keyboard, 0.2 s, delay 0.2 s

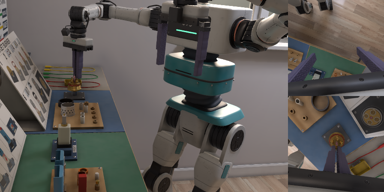R -260 379 1348, 0 100 0, -84 0 54, 6. L 111 199 882, 0 100 0, 68 0 -73, 128. Base. Camera 1323, 2 32 95, 100 -8 0

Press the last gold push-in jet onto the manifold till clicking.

R> f8 x6
